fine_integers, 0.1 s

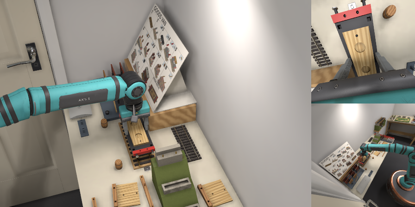R 813 -11 81, 0 0 -100, -98 21 0, 71. Base. Camera 353 -1095 1243, 34 67 -66, 87 -48 -4
81326,-1116,8136,19713,-24434,-66,7052,0,0,0

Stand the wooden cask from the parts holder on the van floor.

81318,-1030,8697,19718,-24442,-75,7052,1,-1,1
